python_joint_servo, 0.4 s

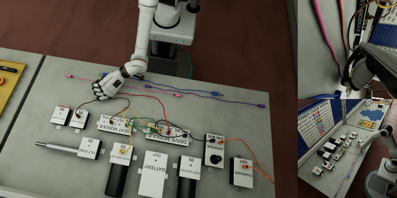R joints 11 32 124 73 -57 -77, 581 -305 857, -12 -83 -54, 99 -14 0, 12, tips 24 43 154, 25 91 156, 9 62 105, -14 57 94, -30 55 85. Torso joints 505. Base. Camera 968 47 1790, -37 -6 -93, -18 98 1
arm.servo_j([0.200, 0.551, 2.159, 1.276, -0.989, -1.342])
arm.gripper.move(0.012)
arm.move_thumb(0.024, 0.043, 0.154)
arm.move_index(0.025, 0.091, 0.156)
arm.move_middle(0.009, 0.062, 0.105)
arm.move_ring(-0.014, 0.057, 0.094)
arm.move_little(-0.030, 0.055, 0.085)
torso.move(0.505)
base.move(0.000, 0.000, 0.000)

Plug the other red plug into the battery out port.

arm.servo_j([0.201, 0.553, 2.159, 1.270, -0.989, -1.338])
arm.gripper.move(0.006)
arm.move_thumb(0.024, 0.048, 0.154)
arm.move_index(0.025, 0.086, 0.156)
arm.move_middle(0.008, 0.062, 0.105)
arm.move_little(-0.030, 0.055, 0.084)
